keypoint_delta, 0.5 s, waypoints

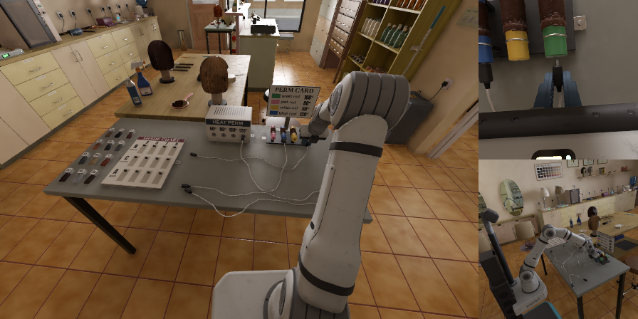R 327 551 687, 5 92 39, 99 -1 -11, 13. Base. Camera 609, 0 69 72, 100 0 0

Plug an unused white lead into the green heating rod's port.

R501500515513500498488500501 B500500500
